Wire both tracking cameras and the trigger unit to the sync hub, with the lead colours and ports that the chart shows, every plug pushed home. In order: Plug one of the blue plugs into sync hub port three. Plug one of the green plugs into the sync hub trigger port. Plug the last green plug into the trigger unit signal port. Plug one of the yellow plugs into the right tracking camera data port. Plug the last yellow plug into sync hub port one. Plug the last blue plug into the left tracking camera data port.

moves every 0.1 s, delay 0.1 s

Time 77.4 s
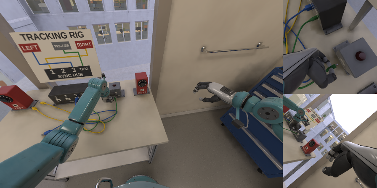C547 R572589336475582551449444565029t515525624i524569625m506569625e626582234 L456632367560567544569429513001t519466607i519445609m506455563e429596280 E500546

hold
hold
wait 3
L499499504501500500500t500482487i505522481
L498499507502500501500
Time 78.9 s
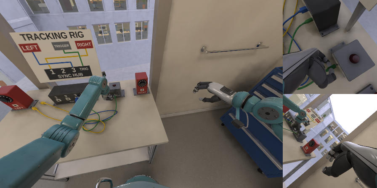C547 R572589336475582551449444565029t515525624i524569625m506569625e626582234 L456632372559567545570430512001t518466607i519445609m506455563e429593283 E500546

hold
L499497505
L499496508
L498496511
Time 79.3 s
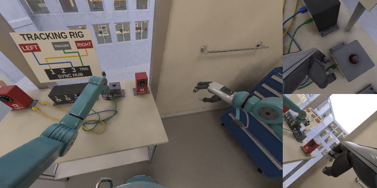C547 R572589336475582551449444565029t515525624i524569625m506569625e626582234 L455632372559567545570430512001t517466607i519445609m506455563e429592284 E500546

L498497512
hold
L499497507
hold
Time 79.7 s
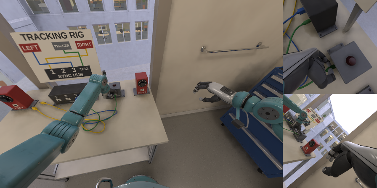C547 R572589336475582551449444565029t515525624i524569625m506569625e626582234 L455632374559567544570430512001t516466607i519445609m506455563e430591285 E500546

hold
R501505502497507503500 L499498503t502486491i504518487
R503509503495514506500 L500499500500500500500t501495497i501507496
R503510503494516507500 L500500499t500501500i500499500
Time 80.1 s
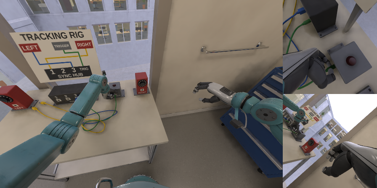C547 R573591337477583551458444572029t515525624i524569625m506569625e623586233 L455632374559567545570430513001t516466607i518445609m506455563e430591285 E500546

R503509502494516507500 L500500500499500501500t500502500
R503509502494516507500 L500499500498500508500t499502500i500498500
R504509502494516507500 L501497500497500515500t500502500i500498500
R504510502494516507500 L500493498497500519500t499505499i499493499m500500502
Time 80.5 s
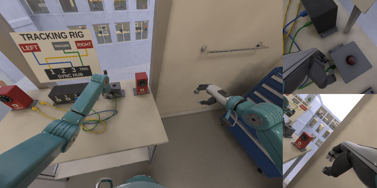C547 R574594337479585548479448583029t515525624i524569625m506569625e616594233 L455632373554573543575436514004t516468607i518443609m506455563e430590286 E500546

R503510502494517507500 L499487495497500519500t500510500i499488499m500501506
R503509502494516507500 L496478491497500519500t501507500i499490499m500502507
R503509502494516507500 L494472490497502517500t501503500m500501507
R504510502494516507500 L495476493497508508500t501499500i500499499m500500506e486489506
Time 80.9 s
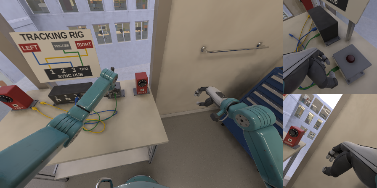C547 R576599338481587545506455589029t515525624i524569625m506569625e605603234 L453625371531586539590460516017t516476607i517432608m506457569e434587289 E500546

R503510502494516507500 L496483496498514499500e476491502
R502509502494516507500 L495487498498518494500e476495498
R503509502494516507500 L496488498498519493500e480497496
R504510502494516507500 L496488498499518493500m500500501e481498496
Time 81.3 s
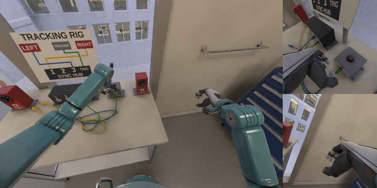C547 R577603339482589542532465588029t515525624i524569625m506569625e594609237 L451617369539587530591460498016t517475607i517432608m506456574e426584290 E500546

R504510502494515506500 L496489497499518493500
R502505501496510503500 L495490495501518495500
L494489495504518496500
R500500500 L494490493505518496500
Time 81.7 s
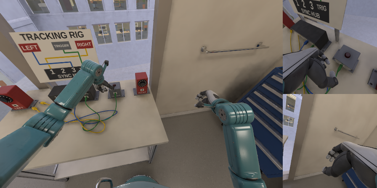C547 R579606339482591539550474583029t515525624i524569625m506569625e586611241 L450612366554583517583452470016t517475607i517432608m506457574e416583287 E500546

L493491493505518496500
L493493493505518496500
L493494492506518496500
L493493491508518498500
